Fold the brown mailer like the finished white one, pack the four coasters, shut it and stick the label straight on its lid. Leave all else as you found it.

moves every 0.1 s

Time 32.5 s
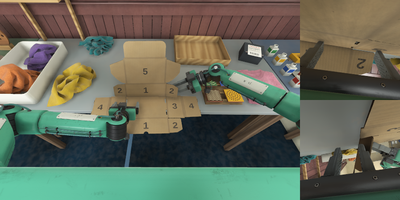C553 R531638372414551499501500400043e632592300 L469641353500553585400500500100e377601306 E500554

R488492490499500508521
R479490493499500509500
R471491495500500509500e489511505
R471496497500499507500
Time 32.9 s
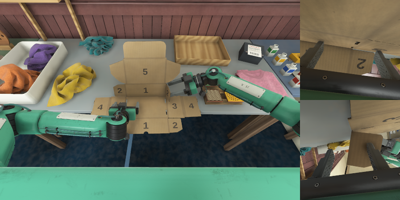C553 R523635369408540499501500400064e630596299 L468641353500553585400500500100e376601306 E500554

R474500498500499505468
R483503498500500503500
R492503496500501501460
R496502496500501500474
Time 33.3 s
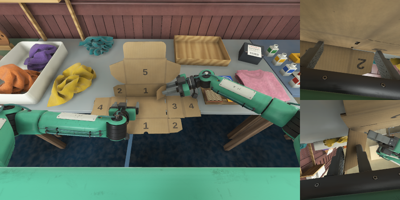C553 R515635368407536498502500400017e627600300 L468641353500553585400500500100e377601306 E500554

R498502497
hold
R499501499500500500520
R500500499500500499500
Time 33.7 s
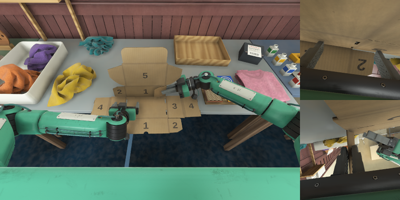C553 R515636367407535499501500400010e627600300 L469641353500553585400500500100e377601306 E500554

R502499499500500497523
R505498499500500496500
R510497499500500495517 L499510498495500501500
R525496502501500493500 L499503501489499501500
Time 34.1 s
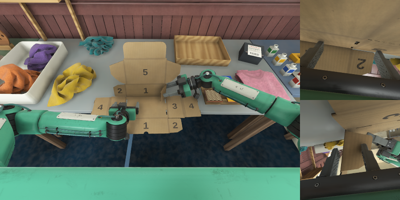C553 R518635366409541499501500400050e629597300 L469641353500554584400500500100e377601306 E500554

R538495502501500491460 L500495505484498501500
R531494484500503495460 L501493505482499500500e503484513
R516495462500506501460 L501494503483500500500
R507497452500507503480e527489465 L500497501484500500500
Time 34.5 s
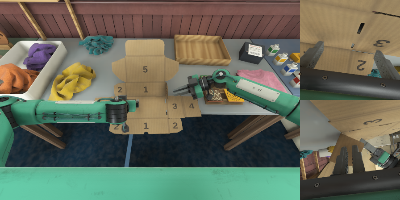C553 R530633359412547503497500400000e640590290 L469639355499573568400500499100e377595310 E500554

R503498452500507502500e523488467 L500500501484500500500
R500501453500507501500e519489470 L499502503484500500500
R498504452500508500500 L499502503484500500500
R497505452500508500500 L499502502484500499500
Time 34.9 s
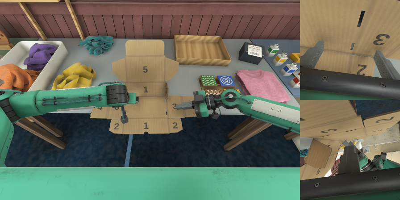C553 R531634338412545514485500401000e650584276 L468640356499587548400499499100e378591313 E500554

R496504454500507500500 L499501502485500499500
R495505461500506501500 L500501501487500500500
R493506468500505502500 L500501501489500500500
R492508472500505502500 L499500501490500500500
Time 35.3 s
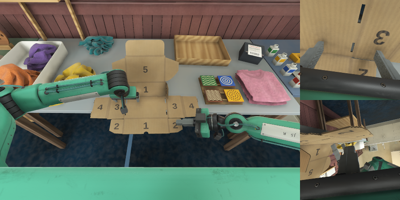C553 R529636320413544523475500403000e654580268 L469641357499596529400500499100e380590315 E500554

R492508476500504502500 L499500501491500500500
R492509479501503502500 L499500501492500500500
R492511481501504501500 L499500501493500500500
R492512482500504501500 L500499500493500500500
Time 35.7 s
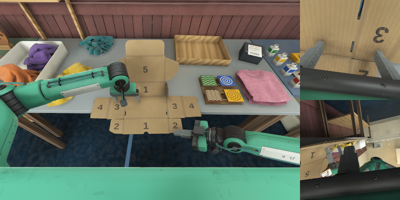C553 R525640311413541528469500405000e653587261 L468641358499599517400500499100e382589317 E500554

R492523487500504502500 L500503500495499500500
R491538494501504502500 L499508500e502500501
R491534510 L499512499
R491517527 L499511499
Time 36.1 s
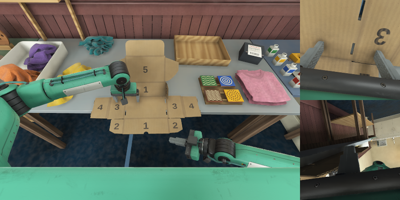C553 R522653310414539533464500407000e648601256 L468643359500599513400500498100e383589318 E500554

R493493526 L499512499
R496470513e502493509
R496458507499499498500 L499512499
R494456511499497497500
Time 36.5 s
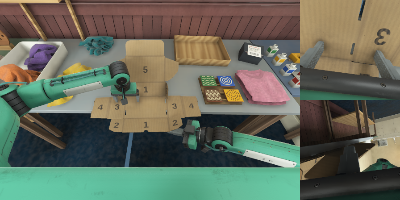C553 R520644318414540532465500406000e648599263 L468643359500599512400500498100e383589318 E500554

R490461519498497494500
R485469526497498489500
R481479531495499484500e476509549
R479487534493500479500e465509562 L499512499500500501500
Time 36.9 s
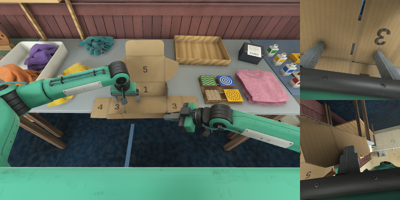C553 R515631329421555527468500405000e643598278 L468643359500599512400500498100e382589318 E500554

R476497534492500475500e455506569 L499512499
R474506532492498474500
R478516528492498475500
R484524525493498475500
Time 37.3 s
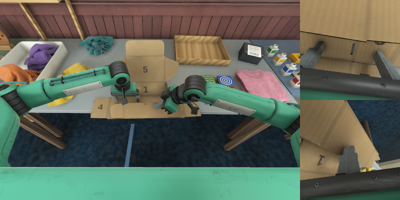C553 R505633342447583516470499405000e622599306 L468643359500599512400500498100e383589318 E500554

R491525517495499481500
R493525511498500490500
R495523506499500496500
hold
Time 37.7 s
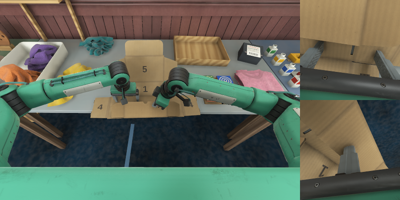C553 R504637347464593512470501405000e612597316 L468643360500599513400500498100e382590319 E500554

hold
hold
R494517503
hold
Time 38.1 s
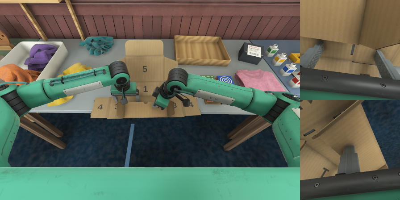C553 R505640347465593512470501405000e611598316 L468643360500599513400500498100e383589318 E500554

hold
hold
hold
L488494496496494496460
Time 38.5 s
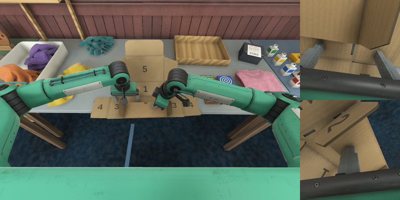C553 R504640347465593512470501405000e611598316 L468643360500599513400500498100e382589318 E500554

L474478494491486491460
L462473494488479487460
L458479493486475485460
L463487499484473483465e467495468
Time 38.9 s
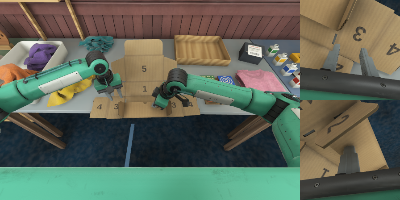C553 R504640347464593512470501405000e612598315 L454634356516599497406514468029e368587306 E500554

L471491507484473483500e476497474
L478494512484473483500e485501481
L482496516484472483500
L486498520484472484500
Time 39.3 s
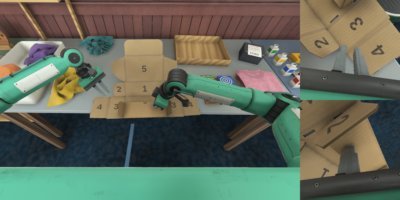C553 R504640347464593512470501405000e612598315 L443631361545588487435523428015e360587296 E500554

L490499522484473484500
L496500526484472484500
L501501529484472485500
L504502531484472485500
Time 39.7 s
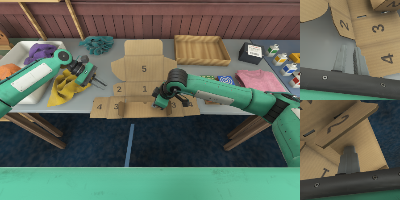C553 R504640347464593512470501405000e612598315 L441631373570571492476512404015e361592294 E500554

L506503530486473485500
L515507518492483489500
L525511504497495493500
L529511498500499495500e511512505
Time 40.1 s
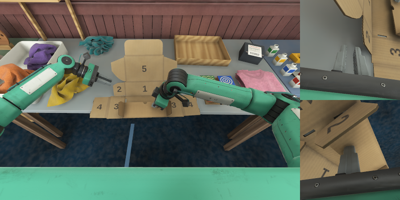C553 R504640347464593512470501405000e612598315 L447634381582557502503499400015e365598295 E500554

L527510497501500495500e510511504
L516506498
hold
hold
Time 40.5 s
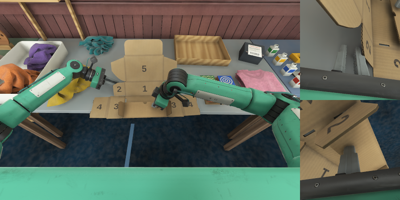C553 R504640347464593512470501405000e612598315 L454637380585553502503500400015e367601296 E500554

L499502482500500499520
L499502468500500498540
L505501473500500495540
L512493489501500492528
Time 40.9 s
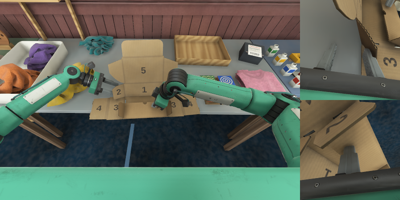C553 R504640347464593512470501405000e612598315 L455637372587550503503500400060e363602289 E500554

L522491496500500491500
L529491498500500491500
L530496499500500493500
L525500499500500495462
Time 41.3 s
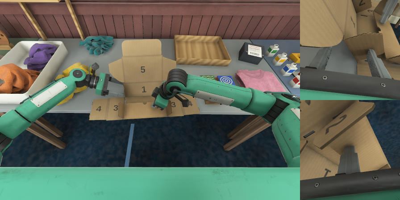C553 R504640346464593512470501404000e612598315 L466634371592538503503500400070e367608290 E500554

L516503497
L509503494500500499460
L507502492499502500460
R499507498 L506501493498505500490
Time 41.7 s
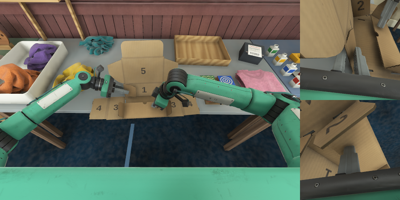C553 R504639347464592512470501405000e612598315 L471635368593536500501499400007e370610290 E500554

R498497496500499504500 L503502498499503500493
R499484493502498510500
R509478484504498516500 L502499498500500500500
R521479475505498519500 L501498498
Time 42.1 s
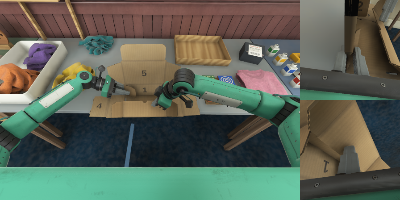C553 R505633343452586515472501404000e619598309 L472635367593536497498497400014e371610290 E500554

R527488472504495521500
R527496472504491521514
R528505474503488519500
R529512476502486517500
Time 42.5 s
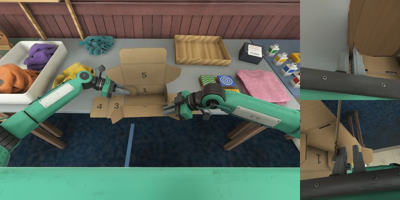C553 R516631332427567512484499401014e640596286 L472635367593536497498497400005e370610291 E500554

R531518480502485514500 L500503500
R530521483501485512500 L500505499
R518513490500490508500
R505504496
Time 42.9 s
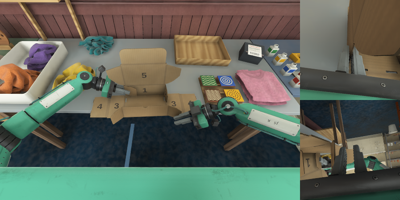C553 R528638325415553498503500400014e647593272 L472636367593535497498498400005e370611291 E500554

hold
hold
hold
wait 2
R501500499
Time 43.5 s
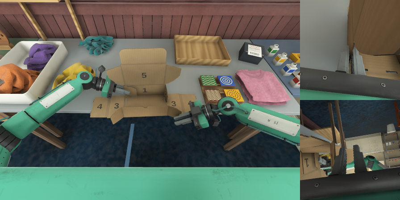C553 R528639325415553497503500400014e647593272 L472636367594535497498497400005e371611291 E500554

hold
hold
hold
R507499518501499501520
R511497534500498502530
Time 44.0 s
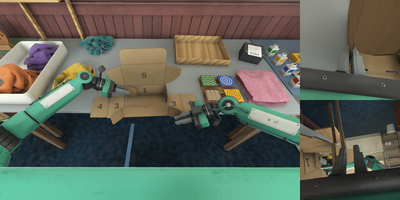C553 R530639328415552497504500400022e647594273 L472636368594535497498498400005e371611291 E500554

R502493530500499505500
R490491518500500508500
R479491510500500509500
R470492506500500509500
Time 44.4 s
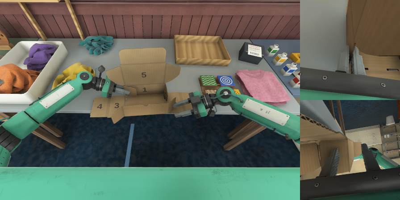C553 R527636338410543495505500400044e642599277 L472636367594535497498498400005e370611291 E500554

R470495502500500507500e485515513
R474498498500500505481
R482500494
R491502492500500501465
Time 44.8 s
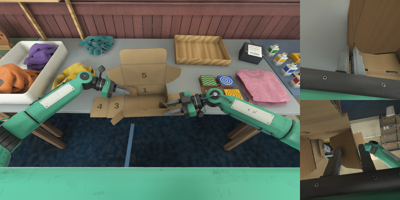C553 R516635337407536495505500400025e637604281 L472636367594535497498498400005e371611291 E500554

R496501493
R499501495
hold
R500500499500500500512
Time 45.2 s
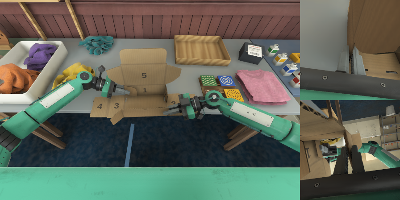C553 R515635335407536495505500400008e637605280 L472636367594535497498498400005e371611291 E500554

R501499504500500499500
R504498508500500498500
R510497507500500496500
R517496503500500495503
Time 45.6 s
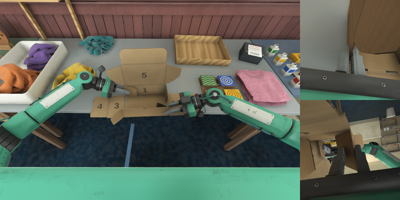C553 R517635338408539495505500400021e638603281 L472636367594535497498498400005e371611291 E500554

R527495500501500493500
R536495499502501490476 L500503499
R542497495506504488500 L500501498
R544499491511507488500 L501500497500501502500
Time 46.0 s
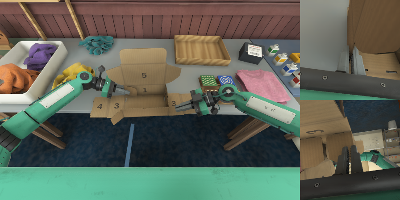C553 R532633337414551500502504400000e647592275 L472636367594535497498497400005e371611290 E500554

R545499490513508488500 L502499494500504502500
R546500492513508487500 L503500492500506501500e503496507
R546503497513508487500 L502501495500504500500
R546508501514509487500 L500503498
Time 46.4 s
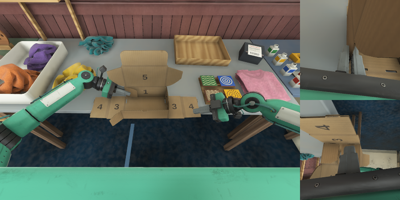C553 R553634335427565522493525403000e657576260 L473636365593536492492497400005e371610292 E500554

R543517503514509487500
R536522504512508488500
R521515502507505492500
hold
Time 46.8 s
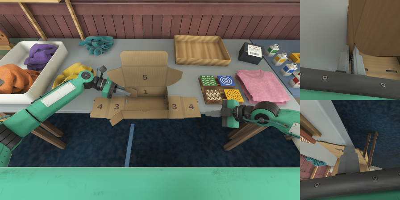C553 R568641336442570541488542410000e659568252 L473636365593536492492497400005e371610292 E500554

R500500500
hold
R499502500
R497515500500499500500
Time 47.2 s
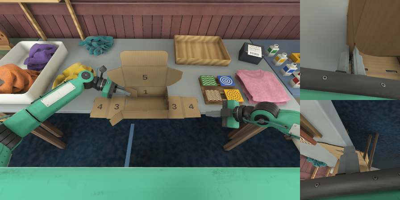C553 R568642336442571541488542410000e659568252 L473636365593536492492497400005e371610292 E500554

R493527500
R485523499
R480509499
R485489499
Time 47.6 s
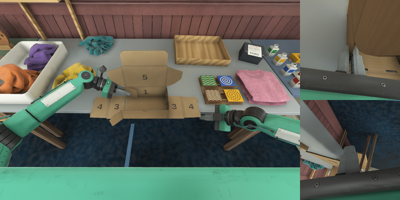C553 R562650336442571540489542410000e657577256 L473636365593536492492497400005e371610292 E500554

R493473500501499500500
R492464507503497500500
R486462515504494499500e498498514
R480466521507491496500
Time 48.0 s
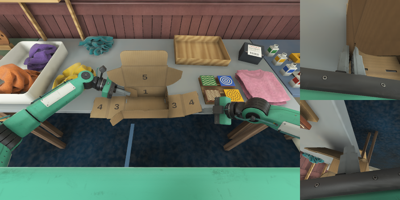C553 R558637340440570540494546411000e657574258 L473636366593535492493498400005e371610292 E500554

R476469524510488491500
R475469520513486486500
R475469516515484481500
R474471512515482477500
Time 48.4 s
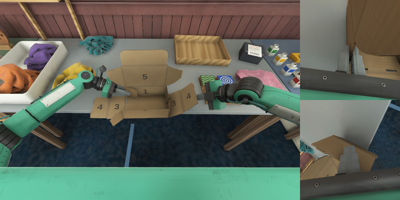C553 R548623349447574541523559423000e652580272 L473636366593535492493497400005e371610292 E500554

R472472509514481474500
R470477506512480473500
R469482505510480472500
R469487504507480472500e455491562
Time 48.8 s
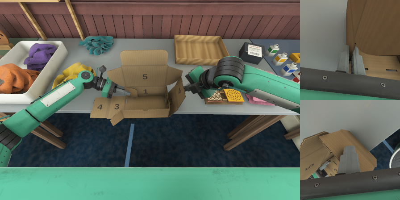C553 R535613352466584542567553448000e638582297 L473636365593535492493497400005e371610292 E500554

R469492503505479472500e452486558
R470498502504477472500e452484551
R472503501502476473526e453485543
R476512499500476476500
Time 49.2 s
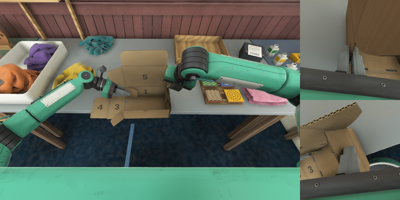C553 R522612353490592539596519479006e618575320 L473636365593535492493497400005e371610292 E500554

R481521497500478480540
R491525498501487488526
R500525499502496497508
R504526499502499500500
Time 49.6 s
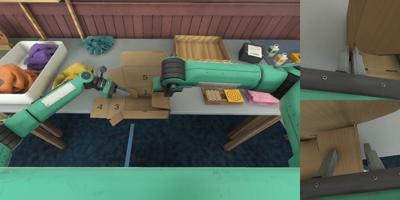C553 R517622353500592539600500501054e609576325 L473636365593535491492497400005e372610292 E500554

R501525500502500501512
R494520501502500501500
R490516500502500500492 L500503499
R494515500502500500500
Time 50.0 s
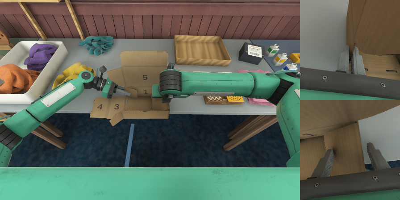C553 R515631353500591542600500501060e607581325 L473636365593535491492497400005e371610292 E500554

R501517500502500500484
R506517501
R504517501500500501490
R507510501500500501485
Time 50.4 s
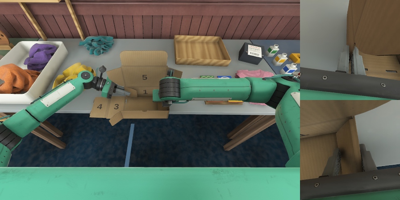C553 R517638354500590544600499501035e608584323 L472636366593535492492498400005e371610292 E500554

R506506500500500501490
R507502500500500501490
R508502500500500500490
R508503500500500499490
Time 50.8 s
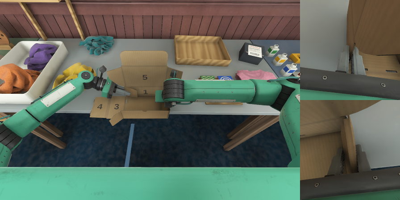C553 R519639354498590544600502501022e612584321 L473636365593535492492498400005e372610292 E500554

R507503500499501498490
R506503500499501497490
R504502500500500497492
R502501500500500499494
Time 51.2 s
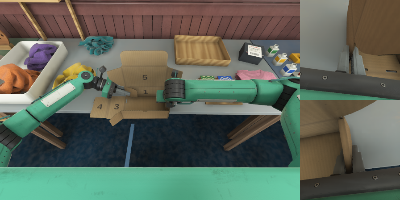C553 R520639354500590544600500501009e612584321 L473636365593535492492498400005e371610292 E500554

R501502500500500500495
R501505500
R501510500
R501515500
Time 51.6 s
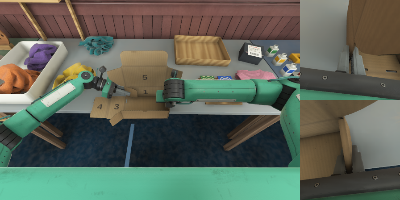C553 R520639354500590544600499501009e612584322 L473636366593535492492498400005e372610292 E500554

R501519500
R501523500
R501525500
R501524500
